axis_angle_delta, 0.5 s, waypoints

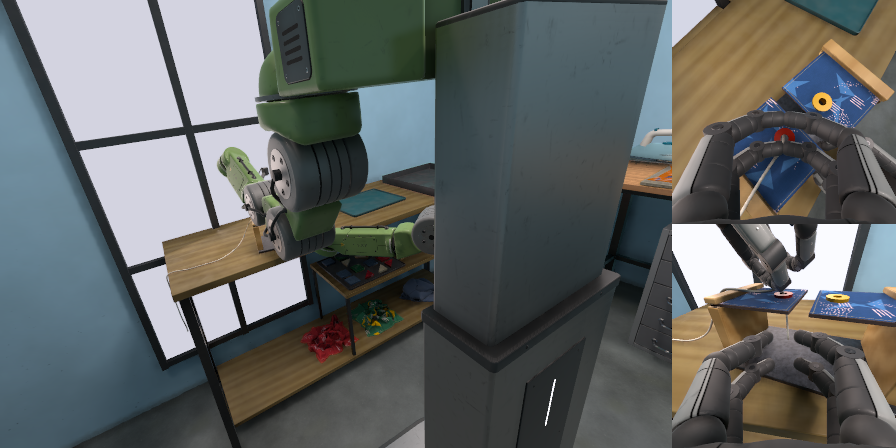R 667 84 857, 97 16 -18, 16 -99 0, 22, tips 18 -19 147, 18 19 146, -18 19 146, -18 -19 146. L 744 87 924, 32 -48 -82, -82 -57 1, 0, tips 18 5 132, 18 -5 132, -18 -7 132, -18 5 132. Base. Camera -326 384 1290, 83 -42 -38, -49 -87 -11

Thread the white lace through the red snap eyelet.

right position: 3.6 0.3 0.0; rotation: -0.21 -0.95 0.25 0.4; gripper: 2.2; thumb: 0.0 0.0 0.0; index: 0.0 0.0 0.0; middle: 0.0 0.0 0.0; ring: 0.0 0.0 0.0
left position: 0.0 0.0 -0.1; thumb: 0.0 -0.9 -0.6; index: 0.0 1.3 -0.9; middle: 0.0 1.3 -0.8; ring: 0.0 -1.3 -0.8
base: 0.0 0.0 0.0
